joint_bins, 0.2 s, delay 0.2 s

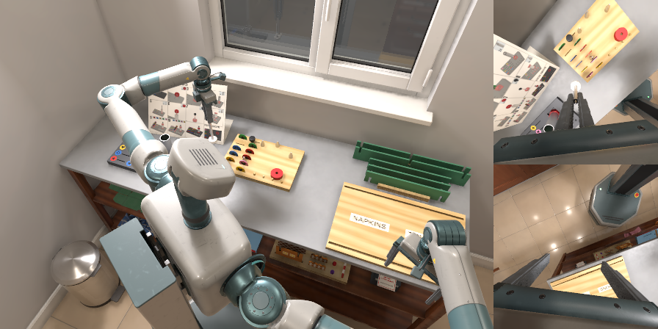R joints 106 71 -93 122 -79 98 -129, 469 -393 333, 0 0 -100, 0 100 0, 128. L joints 92 91 -85 111 -87 96 14, 423 583 284, 1 -1 -100, -11 -99 1, 11. Torso joints 723. Base. Camera -101 -451 1330, 36 53 -77, 80 -60 -4

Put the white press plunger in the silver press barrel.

128 128 128 128 128 128 128 255 135 144 130 121 127 137 127 0 128 128 128 128
